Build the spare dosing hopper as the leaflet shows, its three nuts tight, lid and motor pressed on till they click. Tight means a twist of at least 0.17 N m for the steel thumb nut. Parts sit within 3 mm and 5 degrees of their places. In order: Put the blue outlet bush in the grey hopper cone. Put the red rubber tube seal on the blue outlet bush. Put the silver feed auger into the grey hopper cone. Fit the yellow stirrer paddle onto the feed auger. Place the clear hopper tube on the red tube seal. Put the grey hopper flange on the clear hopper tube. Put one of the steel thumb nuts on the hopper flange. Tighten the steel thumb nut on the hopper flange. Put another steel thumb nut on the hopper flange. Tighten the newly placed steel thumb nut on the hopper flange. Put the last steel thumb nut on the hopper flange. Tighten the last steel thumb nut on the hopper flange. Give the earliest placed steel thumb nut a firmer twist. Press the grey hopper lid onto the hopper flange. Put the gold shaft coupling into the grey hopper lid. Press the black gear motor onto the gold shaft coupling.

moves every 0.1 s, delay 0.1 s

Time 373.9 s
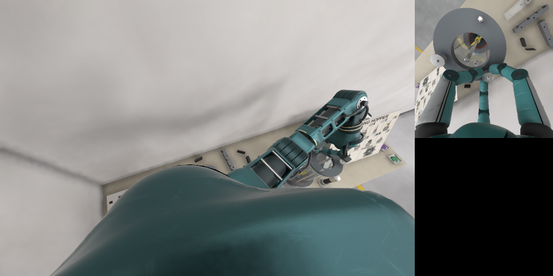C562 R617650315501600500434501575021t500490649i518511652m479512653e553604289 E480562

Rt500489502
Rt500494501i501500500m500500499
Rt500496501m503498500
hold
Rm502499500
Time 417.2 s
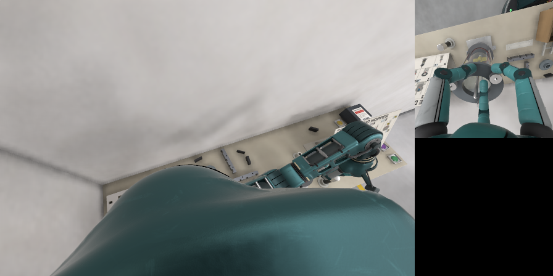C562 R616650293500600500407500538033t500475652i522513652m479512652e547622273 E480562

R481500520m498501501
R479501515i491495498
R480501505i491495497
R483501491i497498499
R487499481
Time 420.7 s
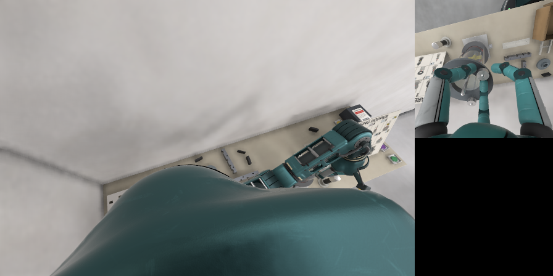C562 R611650293501600500407501538034t500475652i522513652m478512652e545625272 E480562

hold
hold
R499498500t500499500i501501500m499501500
R500497500500498500500
R501497500500487501500
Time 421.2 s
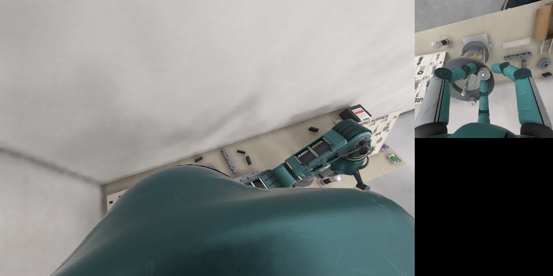C562 R611650294501600500407501538034t500475652i522513652m478513652e544625272 E480562

R501499500500476501500
R500499500500470500500
R499499499500470499500
R499500499501481499500
R500500500501493500500
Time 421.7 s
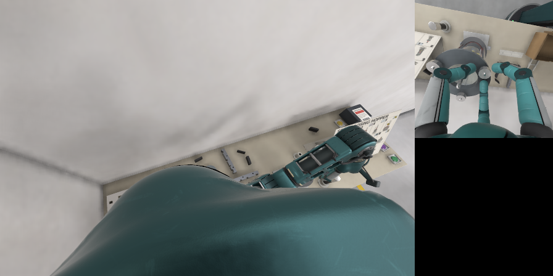C562 R611649294500600499400500498036t500474652i523513652m477513652e543627269 E480562

hold
hold
hold
hold
R499500499
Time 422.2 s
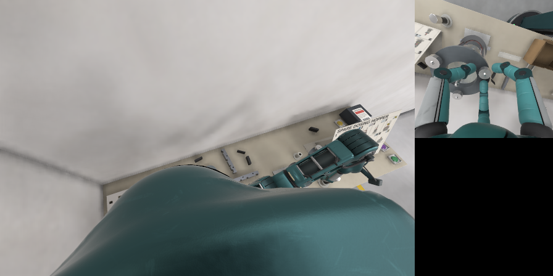C562 R611650294500600500400500492036t500474652i523513652m477513652e543627268 E480562

R498499498
hold
hold
hold
R500502500t500504500i496498500m503498500
R500503500
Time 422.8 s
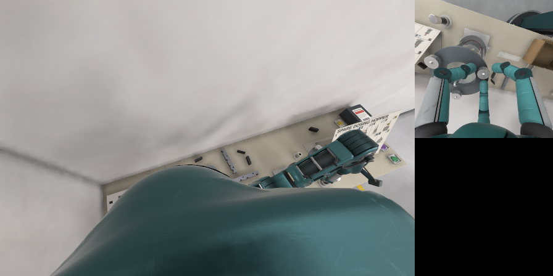C562 R611649293500600500400500492036t500474652i523513652m477513652e543627268 E480562

Rt500504500i496498500m504498500
R500501500t500504500i496498500m504498500
Rt500504500i496498500m504498500
Rt500504500i496498500m504498500
Rt500499500i496497500m499500500
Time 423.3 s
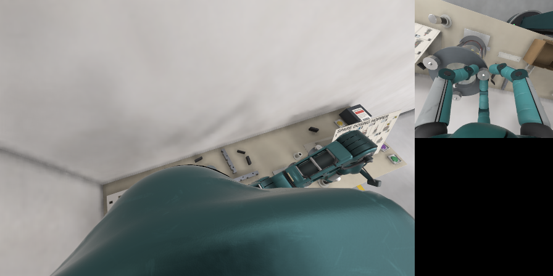C562 R611650293500600500400500492024t500480652i517510653m482510652e543628267 E480562

Rt500505498i493496497m507496497
Rt500517491i479488486m522487487
Rt500523488i473485481m528484482
hold
Rt500524487i472484479m529483479
Rt500526484i469482475m532481475
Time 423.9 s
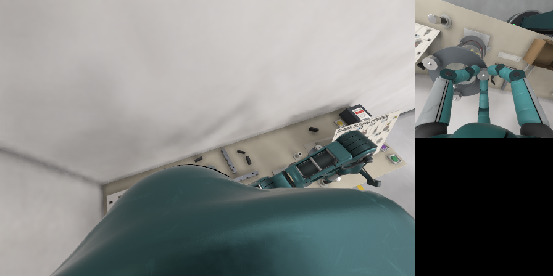C562 R611650293500600500400500493018t500482652i514508652m484509652e543628267 E480562

R500499501t500529482i466480471m535480471
Rt500528482
hold
Rm534480472
hold
R500499500500508500500
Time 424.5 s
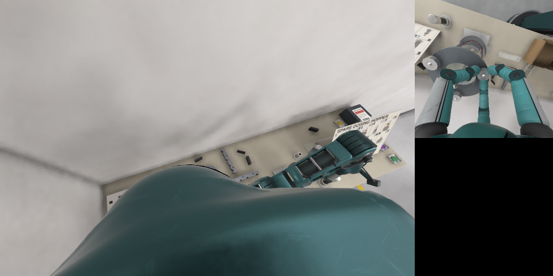C562 R611650293500600500400500493018t500483651i514508652m485509651e543628268 E480562

R500499500500521500500
R500499500500531500500
R500498501500535500500
R500498501499529500500
R500498501499515500500
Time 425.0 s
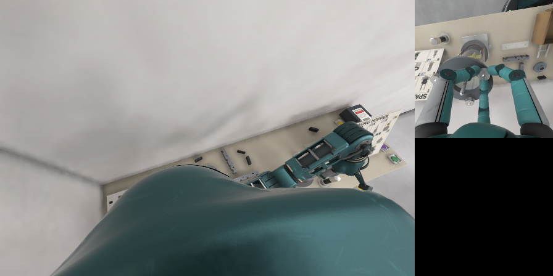C562 R611650293500600500407500536017t500483651i514508651m485509651e544626271 E480562

hold
hold
R500499500500522500500
R500499500500541500500
R500498500500533499500
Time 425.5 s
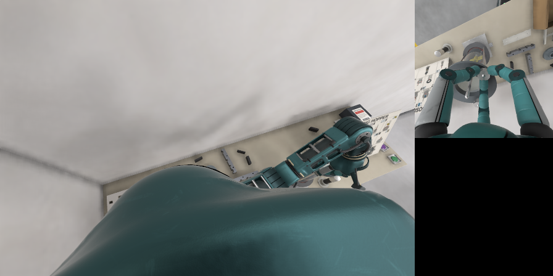C562 R611650294500600500420500560017t500483651i514508651m485509651e546623274 E480562

hold
hold
hold
Rt500515492i481489488m519488488
Rt500499500i499500500m501500500
Ri501500500m499500500
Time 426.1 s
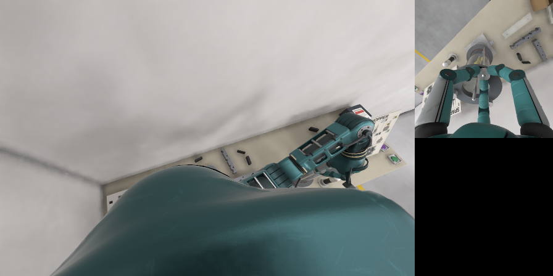C562 R611650293500600500433500575018t500483651i514508652m485509651e547620276 E480562

R500499500t500499500i501500500m499501500
Rt500499499i501500499m499501499
Rt500498499i501501499m498501499
Rt500494500i505503499m496503500
Rt500495501i506503500
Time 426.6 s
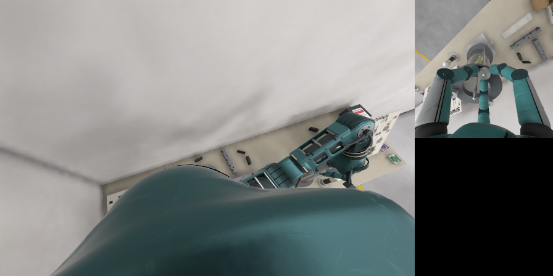C562 R611650293501600500434500575025t500479651i518510652m482511651e548620276 E480562

Rt500496502m497502501
Rt500498501i502501501
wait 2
R500499500
R500498500
R500497500
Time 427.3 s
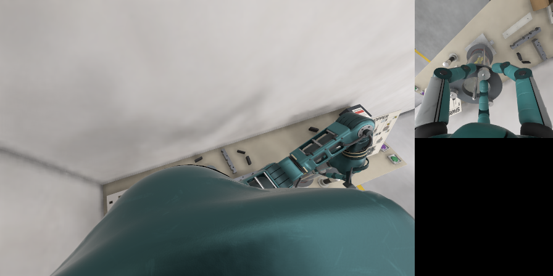C562 R611650293500600500434500575035t500474652i523513653m478513652e548620276 E480562

hold
hold
hold
R500500500500483500500
R500500500500466501500
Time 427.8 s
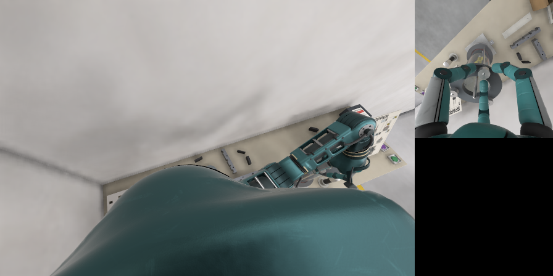C562 R611649294500600500432500573035t500474652i523513653m478513652e548620276 E480562

R499500499500459500500
R499499499500458500500
R500500499500458500500
R500500500500461500500
R500500500501476499500
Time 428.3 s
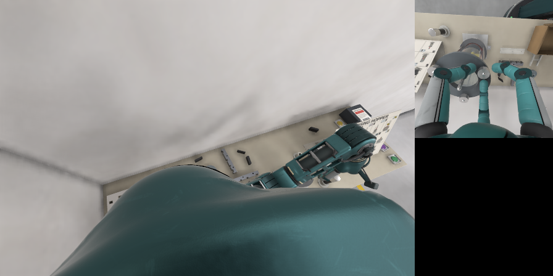C562 R611649294500600499400500507035t500474652i523513653m478513652e544626270 E480562

R500500500501491499500
hold
R500500500500500500500
Rt500502500i497499500m502499500
R500501500t500505500i496497500m504498500
R500503500i495497500
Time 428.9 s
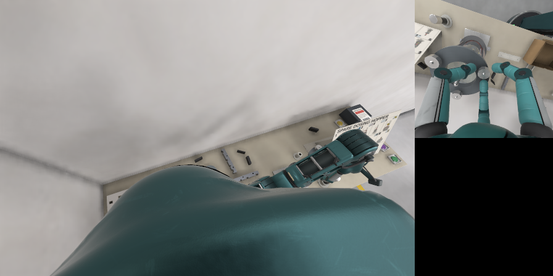C562 R611649293500600500400500492034t500474652i522513653m478513652e543627268 E480562

Rt500505500i495497500m504498500
Rt500505500i495497500m504498500
Rt500504500i495497500m504498500
Rt500501500i499499499m501500500
Rt500511494i485491491m514492492
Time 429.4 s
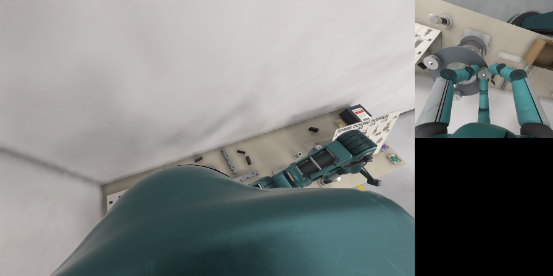C562 R611650294501600500400501492022t500481653i517510654m483510653e543628268 E480562

Rt500522487i471484479m528484480
Rt500530481i464479469m536479470
Rt500528482i464479470m535480471
R500499500500503500500m534480472
R500499500500515500500i465480471
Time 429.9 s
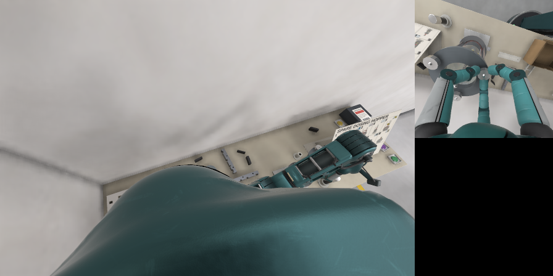C562 R611650293500600500400500492017t500484651i515509651m485509651e543628268 E480562

R500499500500528500500
R500499500500534500500
R500499500500533500500
R500499500500522500500
hold
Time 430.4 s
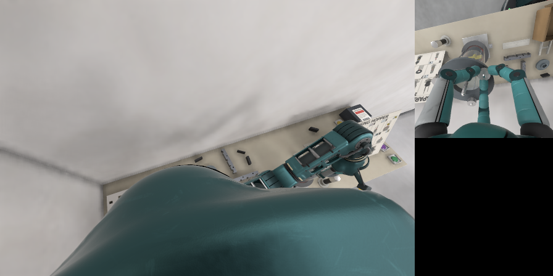C562 R611650293500600500408500540018t500484651i515509652m485509651e544625271 E480562

hold
hold
R500499500500523500500
R500499500500542500500
R500499500499533500500
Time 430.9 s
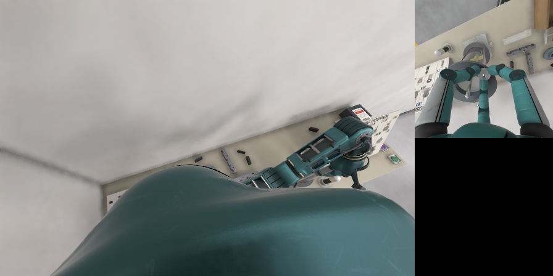C562 R611650294500600500420500560018t500484651i515509652m485509651e545623273 E480562

R500498500499513500500
hold
hold
hold
hold
hold
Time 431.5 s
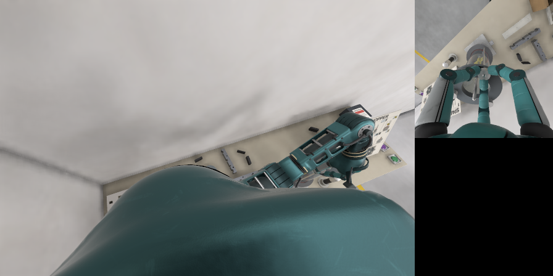C562 R611650293500600499433500574018t500484651i515509652m485509651e548620276 E480562

hold
Rt500515492i480489488m519489488
Rt500499500i499500500m501500500
Ri501500500m499500500
Rt500499500i501500500m499501500
Rt500499499i501500499m499501499
Rt500498499i501501499m499501499
Rt500494500i505503499m496503500
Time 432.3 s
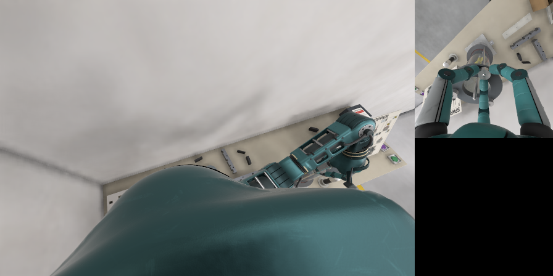C562 R611650293500600500434500575024t500481651i518510652m482510652e548620276 E480562

Rt500494501i505503500
R499500500
Rt500498501m498501501
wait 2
R500499500
R500497500
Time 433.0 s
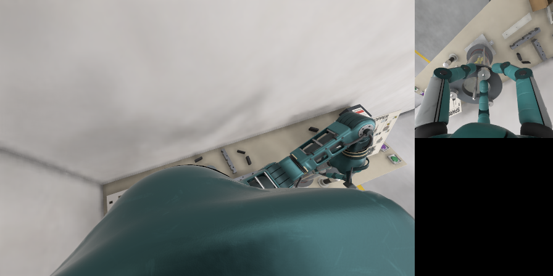C562 R611650293500600500434500575036t500474652i523513652m477513653e548620276 E480562

R500497500
R500498500
hold
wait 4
R499501500
hold
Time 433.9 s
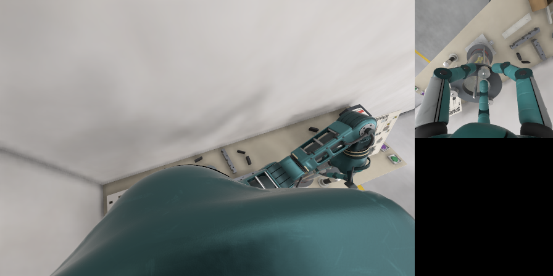C562 R611649293500600500434500575036t500474652i523513652m477513653e548620276 E480562

R500501500
hold
hold
R500500500501483500500
R500500500501466500500
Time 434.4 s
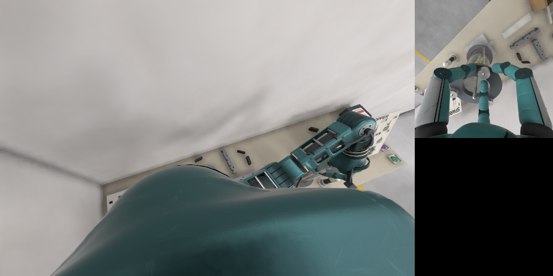C562 R611649294500600500432500574036t500474652i523513652m477513653e548620276 E480562

R499500499500458500500
R499499499500458500500
R499500499500458500500
R500500500500461499500
R501500500501476499500
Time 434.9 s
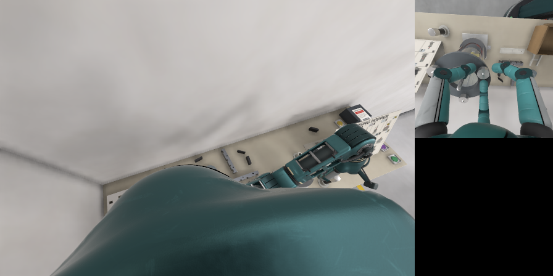C562 R611649294500600499400500507036t500474652i523513652m477513653e544626270 E480562

R500500500501491500500
hold
hold
R500501500t500502500i499499501m503498500
R500503499t500505500i497498501m505497500
Ri496498500
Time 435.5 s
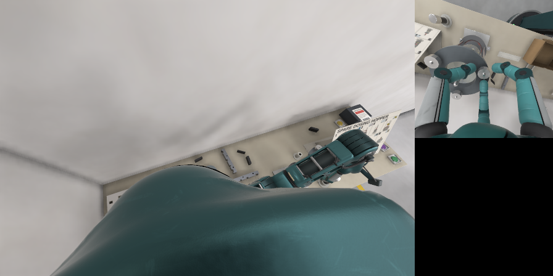C562 R611650294500600500400500492035t500474652i523513652m478513653e543627268 E480562

Rt500505500i495497500m505497500
Rt500505500i495497500m505497500
Rt500505500i495497500m501499500
Rt500499500i495497500
Rt500506497i492496496m509495495
